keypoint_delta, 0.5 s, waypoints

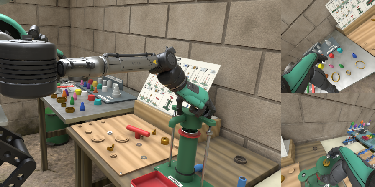R 180 257 709, 8 89 45, 99 -1 -15, 61, tips 15 8 124, 24 85 125, 6 84 125, -10 42 57, -22 41 52. L -440 259 1294, 0 100 0, -81 0 -59, 96, tips 15 12 123, 21 -106 124, 4 -106 125, -12 -107 122, -28 -104 102. Camera 501, 2 27 96, 100 -6 0

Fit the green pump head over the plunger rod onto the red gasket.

R501522500512499499484501502t506549485i498473496m501477494r500500500l500501499 L500500500
